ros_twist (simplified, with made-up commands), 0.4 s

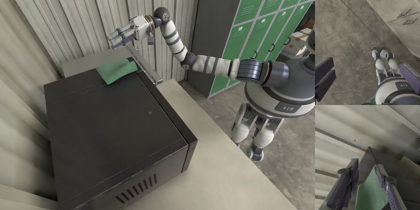R 182 -790 335, 75 -64 -19, -42 -23 -88, 36. L 338 220 272, 0 0 -100, 0 -100 0, 120. Camera 702 -455 662, -60 -20 -77, -28 96 -3

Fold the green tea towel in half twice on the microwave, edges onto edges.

right_twist: {linear: {x: -0.112, y: 0.134, z: 0.068}, angular: {x: 0.70, y: -0.10, z: -0.17}}
right_gripper: {position: 0.045}
left_twist: {linear: {x: 0.000, y: 0.000, z: 0.000}, angular: {x: 0.00, y: 0.00, z: 0.00}}
left_gripper: {position: 0.120}
